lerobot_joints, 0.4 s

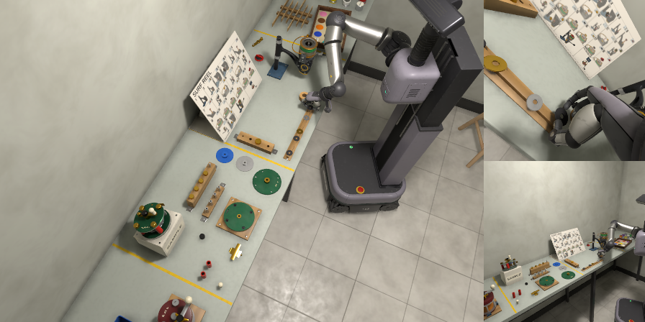R joints 107 23 58 123 -119 -85 135, 426 -28 33, 0 0 -100, 86 -51 0, 15, tips 14 20 91, 14 57 92, 5 38 53, -9 36 47. Torso joints 697. Base. Camera 797 1096 1515, -2 -50 -87, -100 4 0
{"j1.pos": 106.6, "j2.pos": 23.2, "j3.pos": 58.4, "j4.pos": 122.5, "j5.pos": -119.1, "j6.pos": -85.4, "j7.pos": 134.5, "grip.pos": 19, "thumb_x.pos": 14.0, "thumb_y.pos": 19.8, "thumb_z.pos": 91.0, "index_x.pos": 14.2, "index_y.pos": 57.0, "index_z.pos": 92.0, "middle_x.pos": 5.4, "middle_y.pos": 37.7, "middle_z.pos": 52.8, "ring_x.pos": -8.6, "ring_y.pos": 35.5, "ring_z.pos": 47.3, "t1.pos": 697.2, "forward.pos": 0.0, "left.pos": 0.0, "turn_left.pos": 0.0}

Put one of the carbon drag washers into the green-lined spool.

{"j1.pos": 119.3, "j2.pos": 34.0, "j3.pos": 65.3, "j4.pos": 126.6, "j5.pos": -104.2, "j6.pos": -92.7, "j7.pos": 128.3, "grip.pos": 0, "thumb_x.pos": 14.0, "thumb_y.pos": 25.3, "thumb_z.pos": 88.8, "index_x.pos": 15.2, "index_y.pos": 49.9, "index_z.pos": 89.1, "middle_x.pos": 5.4, "middle_y.pos": 37.7, "middle_z.pos": 52.7, "ring_x.pos": -8.6, "ring_y.pos": 35.5, "ring_z.pos": 47.2, "t1.pos": 695.9, "forward.pos": 0.0, "left.pos": 0.0, "turn_left.pos": 0.0}
